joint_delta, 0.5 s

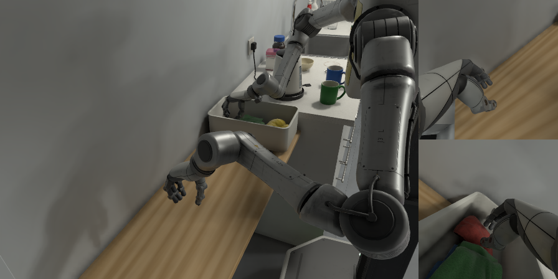R joints 47 56 -101 102 -18 -53 119, 593 -243 86, 25 1 -97, 97 3 25, 28, tips 15 28 134, 25 73 135, 7 73 136, -11 73 131. L joints -10 57 -8 127 37 -61 27, 480 429 203, 0 0 -100, -99 14 0, 40, tips 14 -23 134, 25 -78 136, 7 -79 135, -11 -79 131. Torso joints 924. Camera 139 1014 818, 35 -77 -54, -92 -38 -6

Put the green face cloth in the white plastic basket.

R560536484576605493449499t500500500i500499500m500499500r500500500 L500502501501502499501501t500500500i500500500m500500500 T498
